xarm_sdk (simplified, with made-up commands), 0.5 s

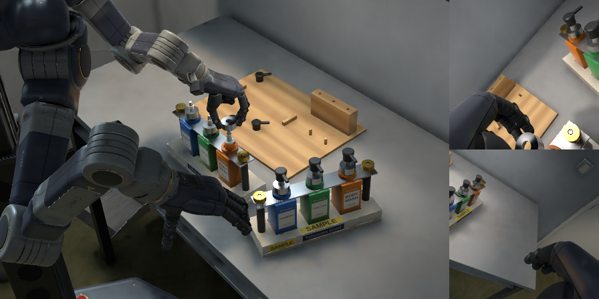R 271 -521 384, 0 0 -100, 98 20 0, 96, tips 15 -12 123, 21 106 124, 4 106 125, -13 107 122, -28 104 102. L 400 -19 207, 0 0 -100, -99 -14 0, 27, tips 15 -25 125, 24 -67 125, 6 -67 126, -10 -43 56, -22 -42 51. Base. Camera 212 -1287 1160, 10 77 -63, 98 -19 -7
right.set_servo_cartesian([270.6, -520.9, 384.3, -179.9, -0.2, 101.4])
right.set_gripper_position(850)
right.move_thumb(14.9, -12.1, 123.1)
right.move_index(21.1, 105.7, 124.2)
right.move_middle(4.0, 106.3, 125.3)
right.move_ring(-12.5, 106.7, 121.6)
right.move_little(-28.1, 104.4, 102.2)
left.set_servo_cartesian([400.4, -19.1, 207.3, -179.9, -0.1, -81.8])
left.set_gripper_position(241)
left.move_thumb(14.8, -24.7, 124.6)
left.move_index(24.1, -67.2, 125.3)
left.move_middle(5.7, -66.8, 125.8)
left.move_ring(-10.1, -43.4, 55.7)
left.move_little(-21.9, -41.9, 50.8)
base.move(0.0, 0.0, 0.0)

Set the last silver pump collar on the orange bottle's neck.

right.set_servo_cartesian([270.7, -521.6, 383.9, -179.9, -0.2, 101.4])
left.set_servo_cartesian([398.1, -18.5, 195.5, -180.0, -0.1, -81.9])
left.set_gripper_position(113)
left.move_thumb(16.0, -42.2, 120.3)
left.move_index(22.9, -59.4, 123.5)
left.move_middle(5.5, -58.5, 122.7)
left.move_ring(-10.4, -42.8, 55.9)
left.move_little(-21.5, -41.9, 50.7)
base.move(-0.1, 0.0, 0.0)
